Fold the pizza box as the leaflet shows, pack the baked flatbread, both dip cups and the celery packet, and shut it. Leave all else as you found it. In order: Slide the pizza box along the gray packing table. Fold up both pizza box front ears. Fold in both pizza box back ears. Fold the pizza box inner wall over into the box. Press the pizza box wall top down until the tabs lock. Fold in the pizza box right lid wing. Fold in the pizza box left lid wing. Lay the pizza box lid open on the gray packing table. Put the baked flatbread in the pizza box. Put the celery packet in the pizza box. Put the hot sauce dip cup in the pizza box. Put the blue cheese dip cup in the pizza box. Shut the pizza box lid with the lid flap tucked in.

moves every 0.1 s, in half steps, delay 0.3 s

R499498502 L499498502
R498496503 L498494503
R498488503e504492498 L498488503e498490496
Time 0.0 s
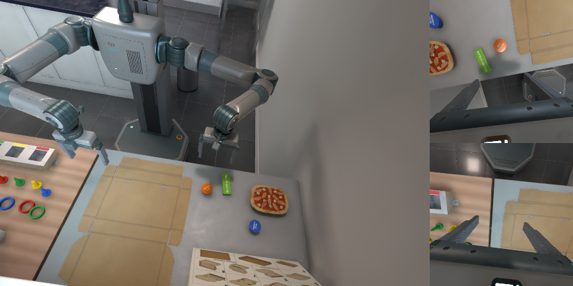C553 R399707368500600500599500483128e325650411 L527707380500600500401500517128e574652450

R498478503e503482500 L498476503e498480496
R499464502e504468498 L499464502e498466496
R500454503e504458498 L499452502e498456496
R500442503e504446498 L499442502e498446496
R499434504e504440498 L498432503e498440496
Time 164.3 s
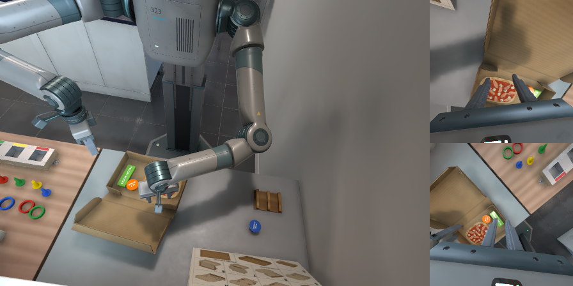C553 R413679363500600500447500585022e338601402 L474718335492599513402495479062e553648367

L645502474493592502500
L642500474493590502500
L642502474493590502500e587460522
L642502474492590504503
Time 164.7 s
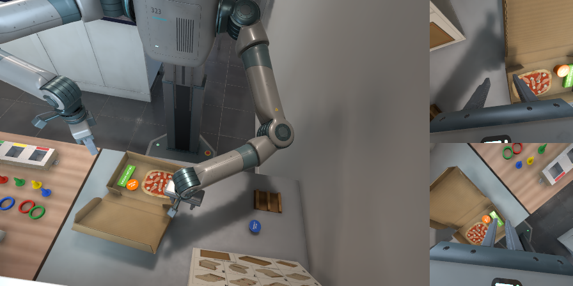C553 R413679363500600500447500585022e338601402 L498719331496599512405493532065e570643368

L644502475492592504500
L642502474492592504503
L642502474492594504500
L641502476492592504500
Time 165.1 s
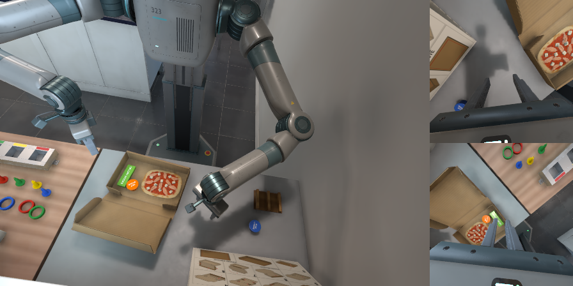C553 R413679363500600500447500585022e338601402 L522719326499600508434493575069e585636372

L641502476492588504500
L638502476493582502500e560468537
L630502477493568502500
L617500477494552501500
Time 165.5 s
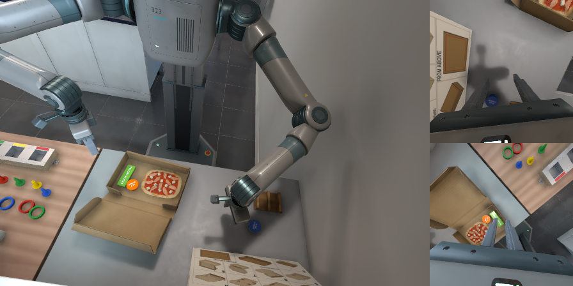C553 R413679363500600500447500585022e338601402 L545720321500600504481496598069e599631379

L589500483497532500500
L563498488
L532498495498508499500
hold
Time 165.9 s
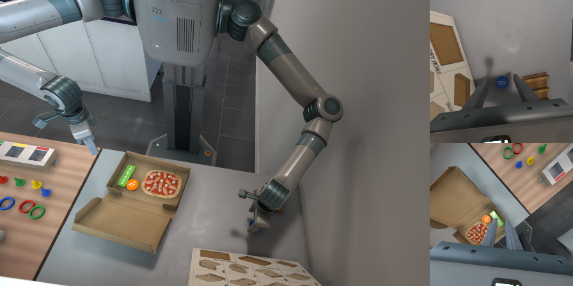C553 R413679363500600500447500585022e338601402 L566721317499600501518499598069e609626385

L503498502
hold
hold
hold
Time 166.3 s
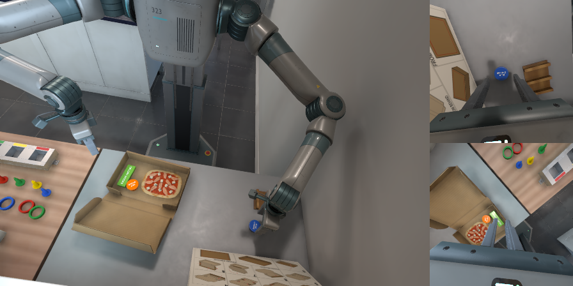C553 R413679363500600500447500585022e338601402 L572721316500600500524500597069e611625387

hold
hold
L494496501
L493496502
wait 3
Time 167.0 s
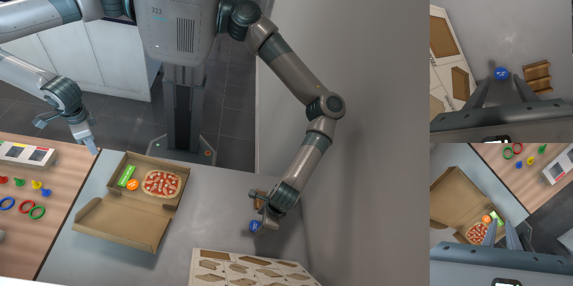C553 R413679363500600500447500585022e338601402 L572721316500600500524500597069e612625387

L499508502
L498522503
L498544503
L496560505500498500497
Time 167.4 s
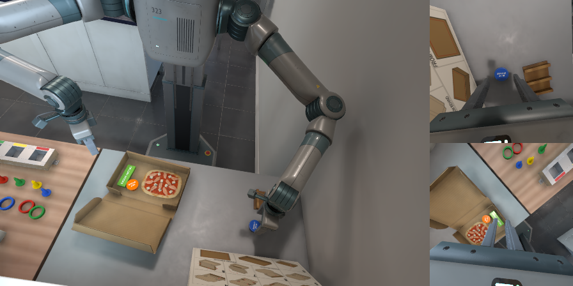C553 R413679363500600500447500585022e338601402 L572721316500600500524500597069e611625387

L498564503
L496558502
L499542502500500500496
L499526502
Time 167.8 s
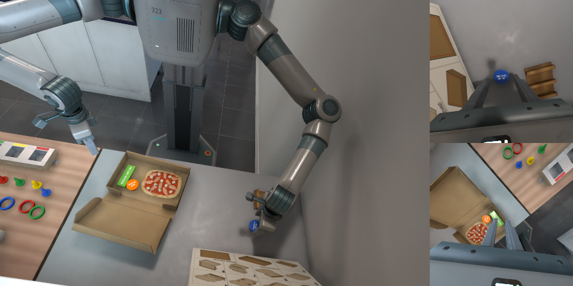C553 R413679363500600500447500585022e338601402 L571728316500600500523500597066e610628386

hold
hold
L500498503
L500498503498500499497
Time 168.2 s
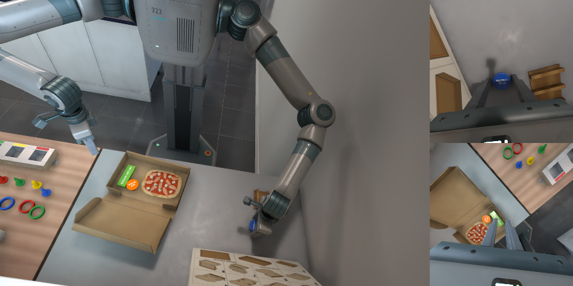C553 R413679363500600500447500585022e338601402 L571735316500600501523499597062e607633386

hold
L499498502500500500497
hold
L499498502500500500497
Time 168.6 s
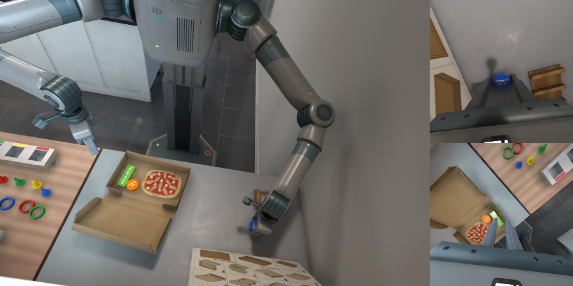C553 R413679363500600500447500585022e338601402 L571736316500600500523500597059e606633386

hold
L500496503500500500497
hold
L500496503500500500497
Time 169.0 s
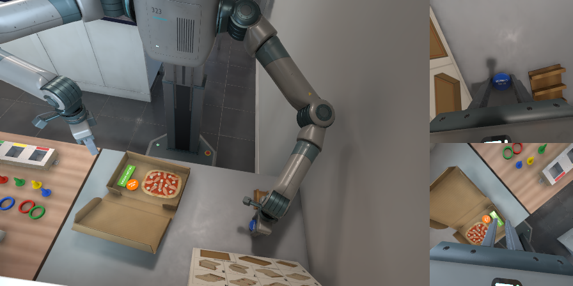C553 R413679363500600500447500585022e338601402 L571736316500600500523500597053e606633386

L499498502
L499498502500500500497
hold
L498494503500500500497
L498482503
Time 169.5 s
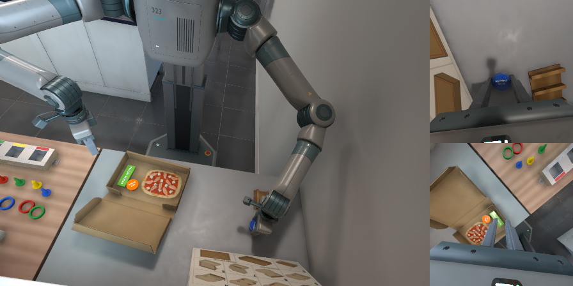C553 R413679363500600500447500585022e338601402 L571736316500600500523500597050e606633386

L499464502e507478495
L500438503
L500420503
L499422502
L500438503
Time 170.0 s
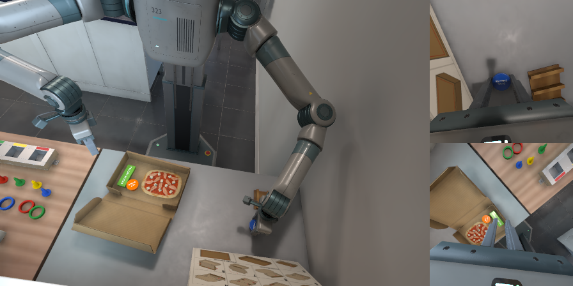C553 R413679363500600500447500585022e338601402 L571734316500600501523500597050e607632386

L499464502
L500482503500500500500
L499494502
hold
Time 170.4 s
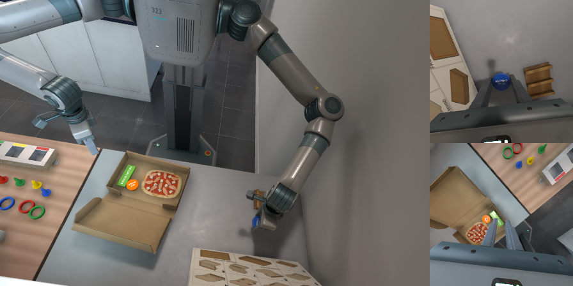C553 R413679363500600500447500585022e338601402 L571722316500600500523500597050e611626386

hold
L485496509
L468492515
L437490529
L410490541
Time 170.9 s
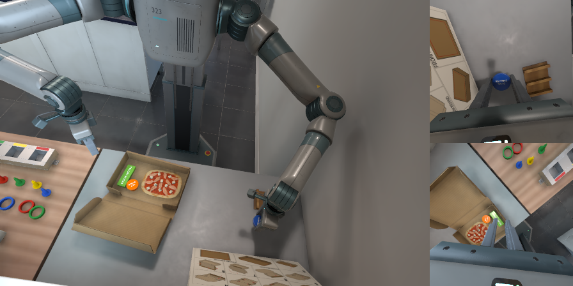C553 R413679363500600500447500585022e338601402 L571720316500600500523500597050e611625387

L384492554
L369492560
L363494565e458518470
L360494566
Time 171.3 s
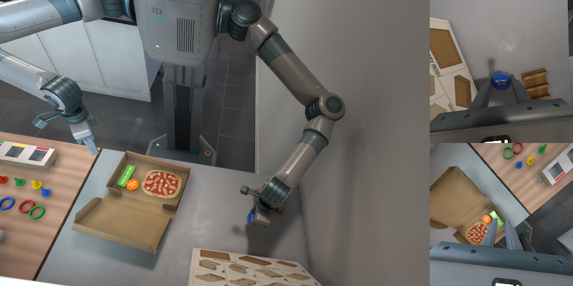C553 R413679363500600500447500585022e338601402 L563719320500600500523500597050e610626386

L360496566
L360496566
L360496566
L360496566
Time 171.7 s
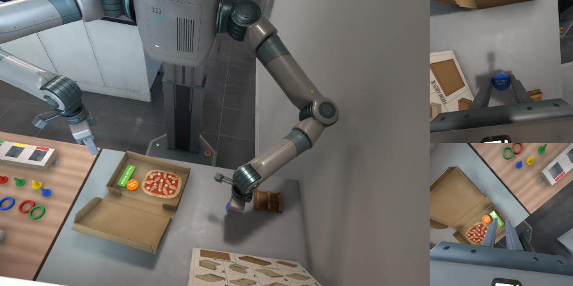C553 R413679363500600500447500585022e338601402 L541719330500600500523500597050e605629382

L360494566
L358494564e402530456
L358492564
L359492563
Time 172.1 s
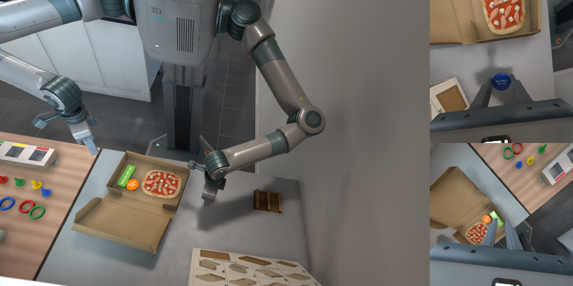C553 R413679363500600500447500585022e338601402 L518718340500600500523500597050e593634376

L360494566
L363494565
L363494565
L361492564
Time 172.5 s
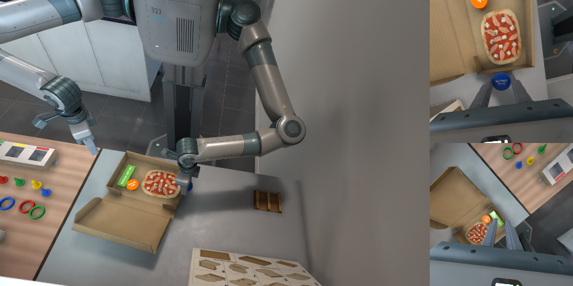C553 R413679363500600500447500585022e338601402 L494718350500600500523500597050e577640369

L360494566
L363496565
L378510559
L394528551
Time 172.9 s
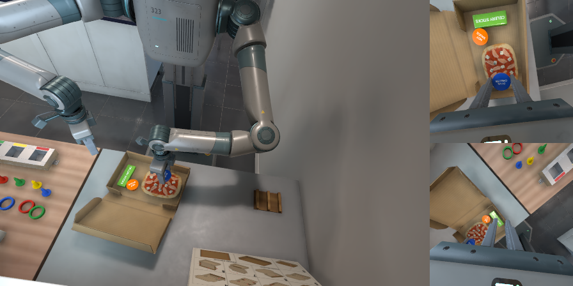C553 R413679363500600500447500585022e338601402 L471717361500600500523500597050e556645366

L426556536
L454576523
L480580512
L493570505
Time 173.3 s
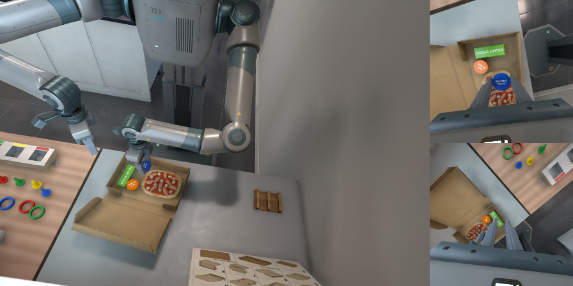C553 R412679363500600500447500585022e338601402 L450718371501600500523499597050e534650366

L500546503
L502526501
hold
L502504501499500502500
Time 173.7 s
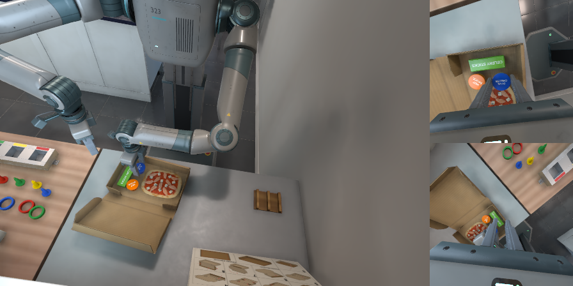C553 R413679363500600500447500585022e338601401 L444731374500600501523499597050e528656371

L502500501
L502498501500500500510e498494496
Le497492495
hold
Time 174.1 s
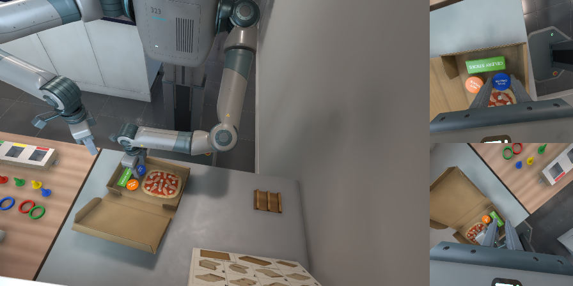C553 R413679363500600500447500585022e338601402 L443735373500600500523500597050e528657372

hold
L503496502
L503482502
L503462502
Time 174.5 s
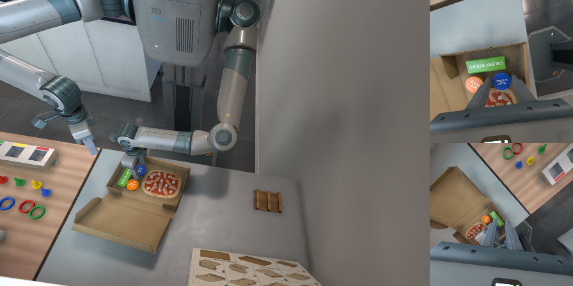C553 R413679363500600500447500585022e338601402 L443735373500600500523500597060e528657372

L502432501
L502412501
L502412501
L503430502
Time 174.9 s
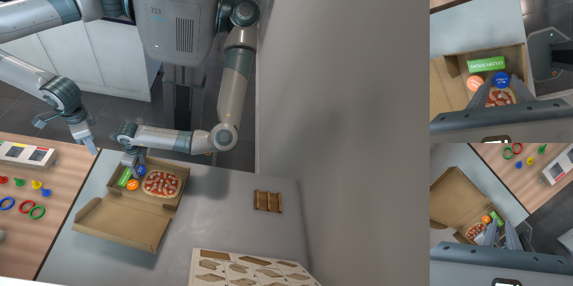C553 R413679363500600500447500585022e338601401 L444731374500600500523500597060e528656371

L503456502
L502478501500500500500
L502492501
hold
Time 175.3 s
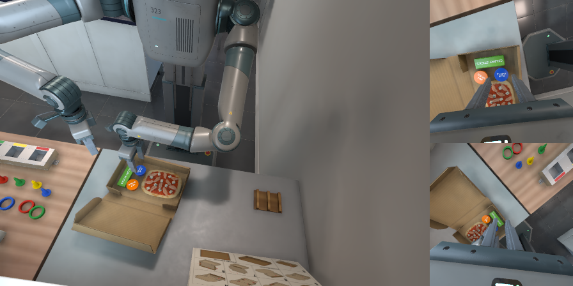C553 R413679363500600500447500585022e338601401 L444718373500600500523500597060e528650367

hold
hold
hold
L506500502
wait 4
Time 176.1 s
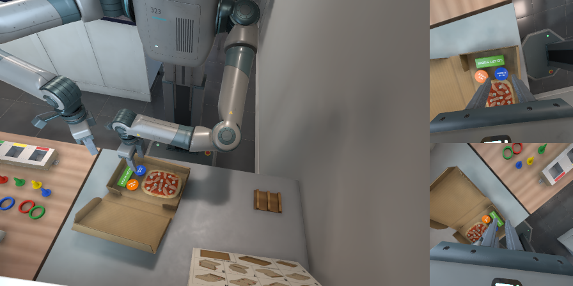C553 R413679363500600500447500585022e338601401 L444717373500600500523500597060e528649367

B499498502
B497495508
B494490518
B491484528
B488478538
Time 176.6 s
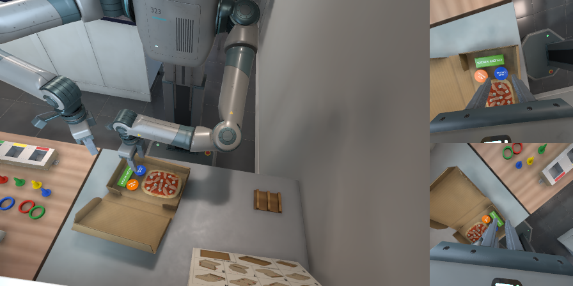C553 R413679363500600500447500585022e338601401 L444717373500600500523500597060e529649367

B486473546
B484468554
B482464562
B480460569
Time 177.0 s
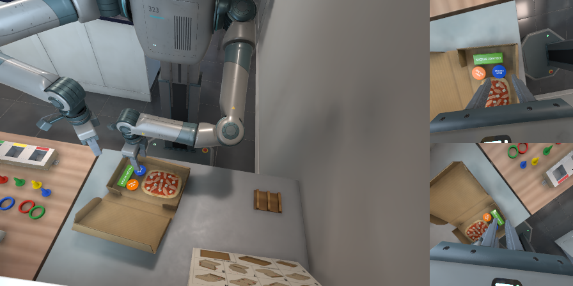C553 R416679362500600500441500581022e338601395 L447717375500600500516500599060e531649375

B478457575
B477454579
B477452582
B476450585
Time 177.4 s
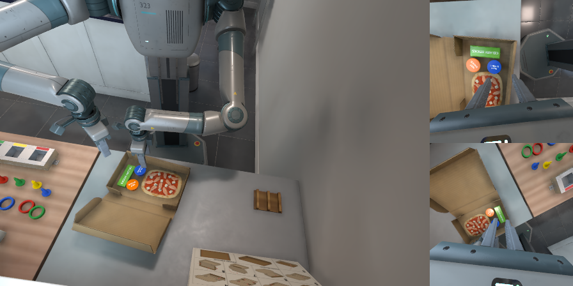C553 R424679361500600500428500570022e342601381 L452717379500600500499500600060e536649393

B476450586
B476450586
B476450585
B476451583
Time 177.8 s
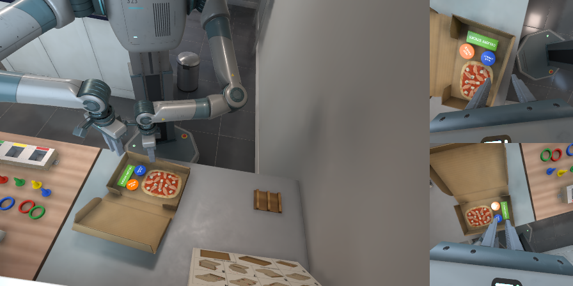C553 R435679363500600500414500551022e350601362 L458717387500600500476500597060e536649420

B477454579
B479457574
B480460569
B482464563
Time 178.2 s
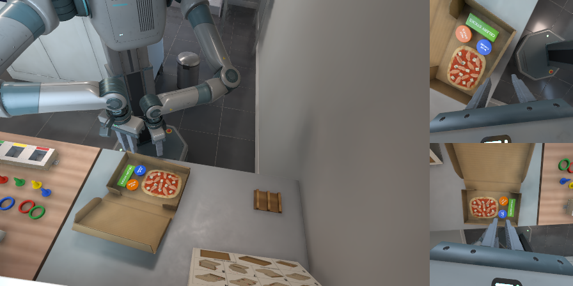C553 R445679366500600500404500529022e364601346 L462717395500600500453500588060e530649447

B484469555
B486473547
B488478538
B491484529
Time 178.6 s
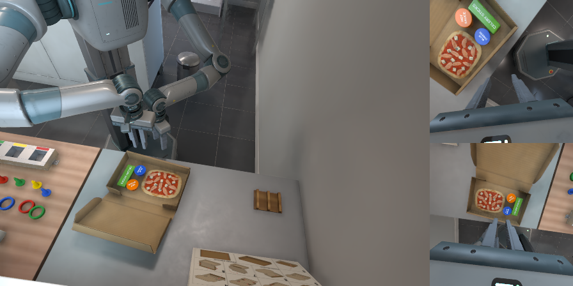C553 R453679371500600500400500509022e378601335 L463717403500600500436500577060e520649467

B494490519
B497495509
hold
hold
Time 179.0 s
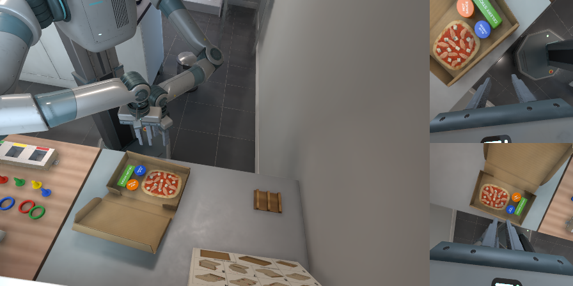C553 R457679375500600500400500497022e386601330 L464717408500600500428500569060e513649478

hold
hold
R495500491500494500500 L500490497495494503504
R490502477500484500497 L500480490488488506516
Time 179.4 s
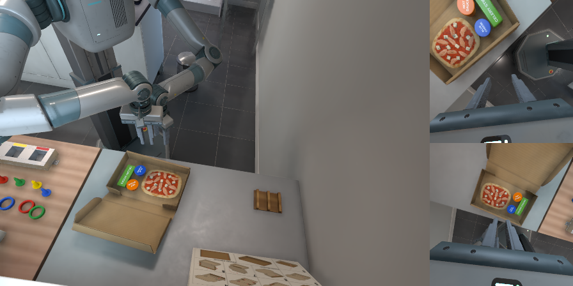C553 R458679376500600500400500496022e388601330 L464717408500600500427500568060e512649479

R486504453500462500500 L502474478475474513500
R479508433500442500500 L502472466462460519515
R474510413500422500500 L502484456452448526500
R471512404498410499496 L504500450445442528508
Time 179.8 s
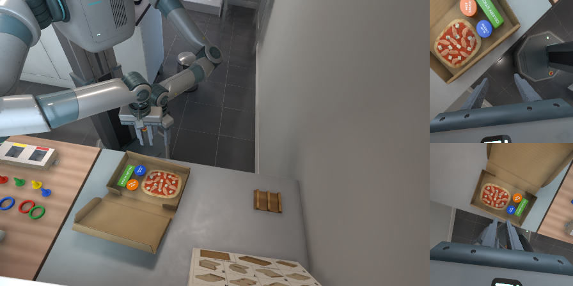C553 R457679374500600500400500493019e386601329 L464716408498600498425500566076e512650480

R471512401498402499500e441494494 L503528451449448526500
R471512401498396499500e445488495 L503550454457456522500
R471512401498394499500 L499568459470472515500
R470512398498394499496 L497576462483484509500
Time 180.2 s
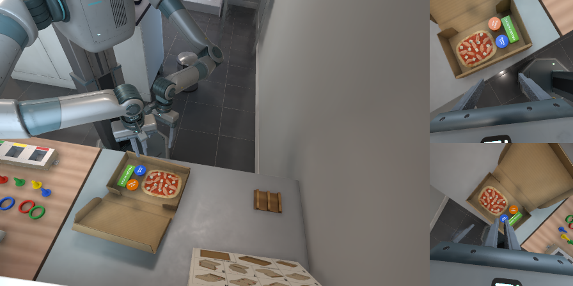C553 R454681361500600501410500456015e377601328 L464713401490596473410503544099e514657492

R470510398498396499500 L493564467
R470510398497398500500 L492548471
R471510401497398500500 L495526481
R472510402497398500497 L496510489
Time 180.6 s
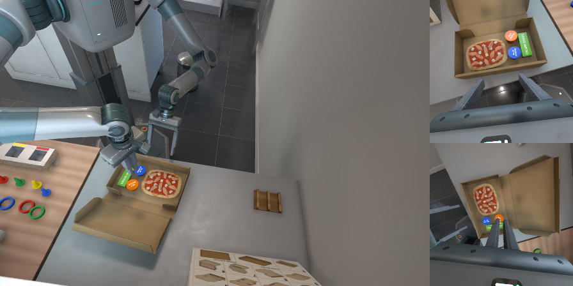C553 R449684344500600501450501413011e367599327 L465723393488587453403500525099e507669502

R472508402500398500500 L498502496
R471508401500396500500e487498500
R471508401500396500500e489498501
R469508400498394499494e494498501
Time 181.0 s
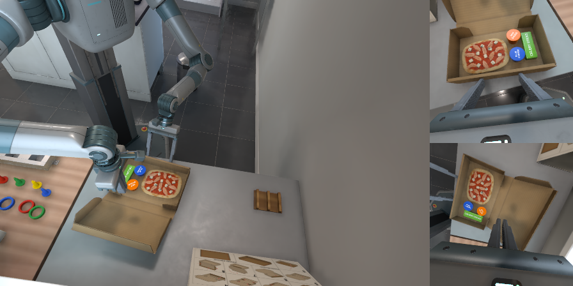C553 R444686327500600500506500400006e361600327 L464729389488587452403500524099e504671500

R468508399497396500500
R469510397497400500500
R468516399497412500500
R471526404498426499500
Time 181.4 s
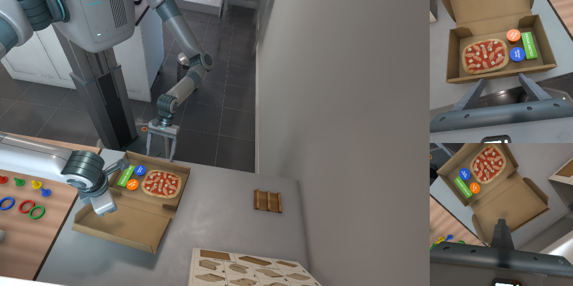C553 R440687310500600501561501421000e358599328 L464729388488587451403500524099e504671500

R476542423498446499500
R484558449497466500500
R493572477497482500500
R498580496
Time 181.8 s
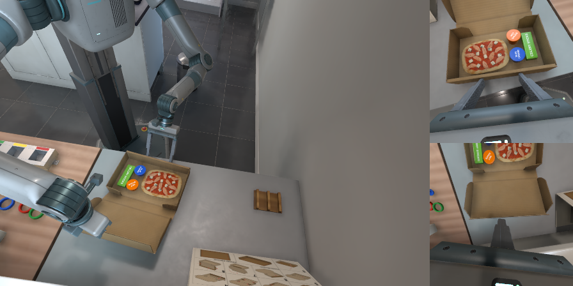C553 R434690293500600501592500462000e359601328 L463729388488587451403500524099e503671500

R501580506
R501574508
R499558507
R499540507
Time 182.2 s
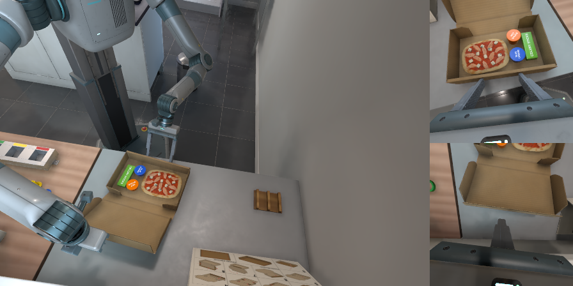C553 R432702286500600500597500476000e363606328 L464729388488587451403500524099e503671500

R501522506
hold
hold
hold
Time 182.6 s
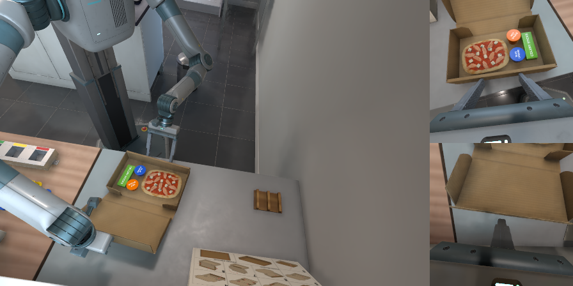C553 R433713287500600500597500477000e365612329 L464729388488587451403500524099e503671500

hold
hold
R499496504
R501494506 L500496503
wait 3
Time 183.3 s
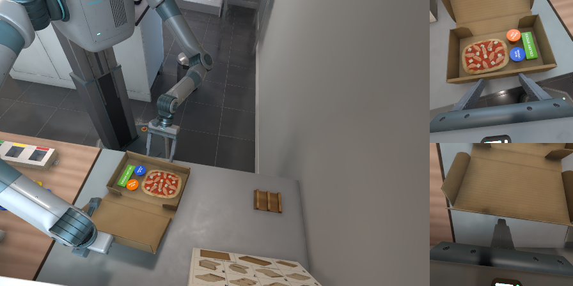C553 R433714287500600500597500477000e366612329 L464729388488587451403500524099e503671500

R501492511 L500498503
R502486520
R506476535
R509466547502500501500e492478497
R514456560
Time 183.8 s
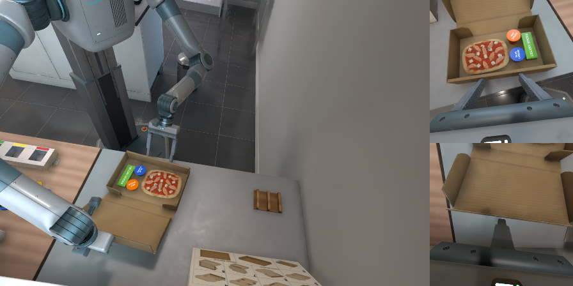C553 R433714288500600500597500477000e366612329 L464729388488587451403500524099e504671500

R517454569
R520462579
R521478587504500501500
R523496594508500499500
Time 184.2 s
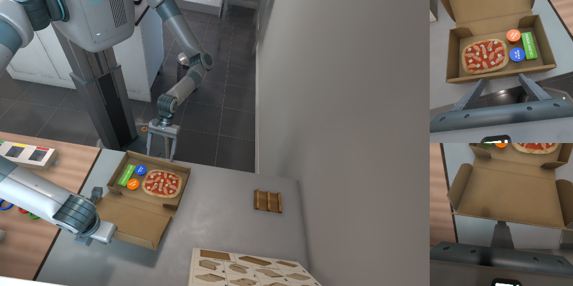C553 R434708294500600499597500476000e363609328 L464729389488587452403500524099e504671501

R522514601511500499500
R522524598512500497500
R520522592512500497500
R519520589515500497500
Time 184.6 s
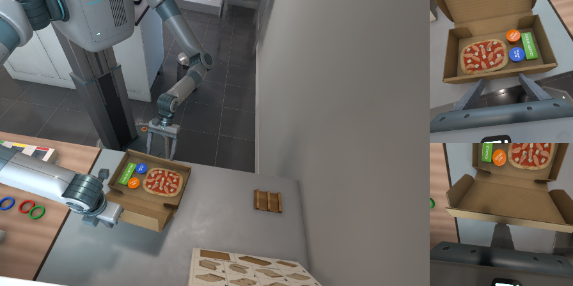C553 R438703307500600501597500476000e361606328 L464729389488587452403500524099e504671501

R519524589515500497500
R519526583514500495500e519518502
R518526578511500496500e519516502
R517522569e522514502
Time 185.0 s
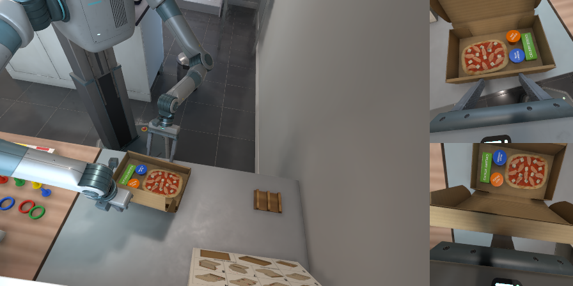C553 R441707322502600509597501476000e361608328 L464729389488587452403500524099e504671500

R515518562500500500500e522512502
R513514558493500502500
R511510557488500503500
R512506555485500503500
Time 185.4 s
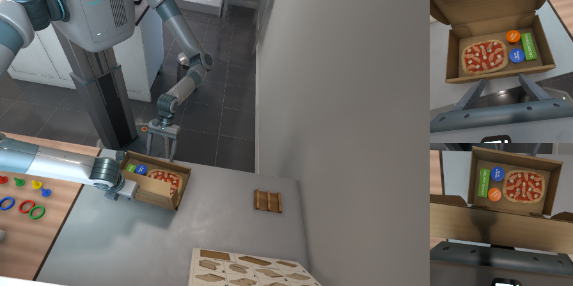C553 R444712334503599514597500476000e363611329 L464729389488587452403500524099e504671500

R512504553482500504500
R512502553485500503500
R511502551488500503500
R508502542
